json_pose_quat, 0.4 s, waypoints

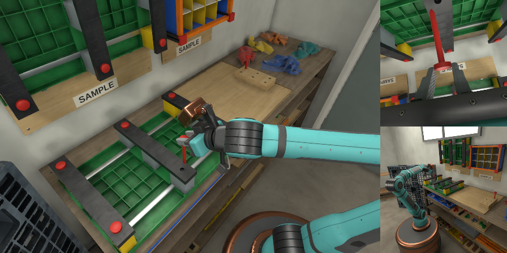R 455 194 268, 81 8 -58, -10 99 0, 30. Camera 88 510 788, 53 -48 -70, -67 -74 1
{"arm": {"position": [0.455, 0.194, 0.268], "rotation": [0.459, -0.046, 0.887, 0.023], "gripper": 0.030}}

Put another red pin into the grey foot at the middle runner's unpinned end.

{"arm": {"position": [0.449, 0.210, 0.264], "rotation": [0.456, -0.047, 0.888, 0.024], "gripper": 0.021}}
